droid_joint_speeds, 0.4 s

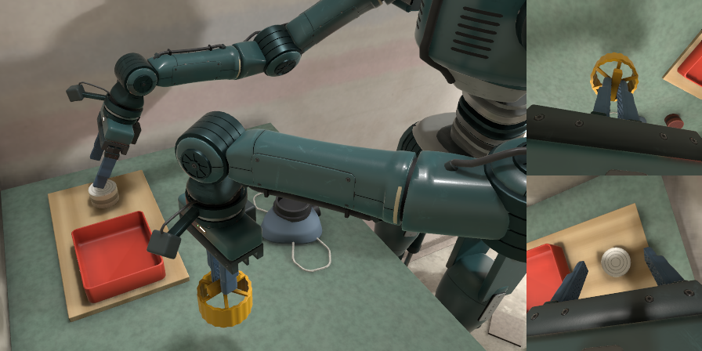R joints 51 14 -29 54 23 -69 15, 691 -228 94, 49 0 -87, 0 -100 0, 86. L joints 82 32 -88 77 -96 86 65, 546 179 161, -1 1 -100, 34 -94 -1, 11. Torso joints 507. Base. Camera 634 582 649, -26 -75 -61, -94 33 0

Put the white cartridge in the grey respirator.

[-0.03, -0.08, -0.02, -0.30, -0.03, 0.28, -0.05, 0.58, 0.00, 0.00, 0.00, 0.00, 0.00, 0.00, 0.00, 1.00, 0.000, 0.000, 0.000, 0.000]
